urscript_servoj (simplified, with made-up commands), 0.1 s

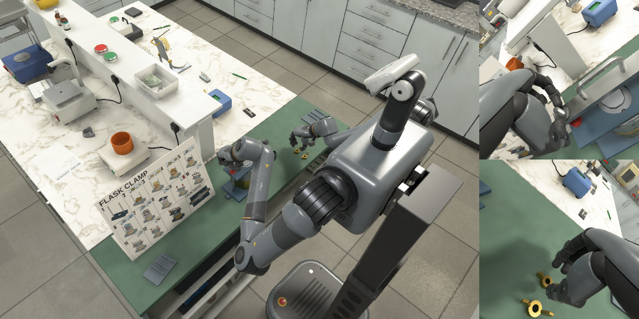R joints 2 63 -50 117 1 -48 72, 455 -243 947, 1 -1 -100, 100 2 1, 27, tips 17 25 123, 25 68 125, 6 68 125, -13 40 67. L joints 11 33 -37 126 6 -88 51, 497 133 1091, -2 1 -100, -100 -2 2, 7, tips 18 -30 107, 25 -63 109, 6 -45 65, -13 -42 58. Torso joints 867. Base. Camera -144 700 2180, 46 -44 -78, -69 -72 0
right: servoj([0.0351, 1.0966, -0.8802, 2.0379, 0.0203, -0.8454, 1.2487])
right: rq_move(184)
right: set_thumb([0.017, 0.025, 0.123])
right: set_index([0.025, 0.068, 0.125])
right: set_middle([0.006, 0.068, 0.125])
right: set_ring([-0.013, 0.040, 0.067])
left: servoj([0.2005, 0.5813, -0.6507, 2.1966, 0.1121, -1.5412, 0.8831])
left: rq_move(236)
left: set_thumb([0.018, -0.030, 0.107])
left: set_index([0.025, -0.063, 0.109])
left: set_middle([0.006, -0.045, 0.065])
left: set_ring([-0.013, -0.042, 0.058])
set_torso([0.867])
set_base([0.000, 0.000, 0.0000])

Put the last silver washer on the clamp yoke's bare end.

right: servoj([0.0368, 1.0784, -0.8941, 1.9954, 0.0006, -0.7980, 1.2284])
right: set_thumb([0.017, 0.025, 0.124])
right: set_index([0.026, 0.068, 0.125])
left: servoj([0.2007, 0.5816, -0.6488, 2.1984, 0.1136, -1.5428, 0.8822])
left: rq_move(232)
left: set_thumb([0.018, -0.029, 0.107])
left: set_index([0.025, -0.064, 0.109])
left: set_middle([0.006, -0.044, 0.065])
set_base([0.000, 0.000, -0.0001])
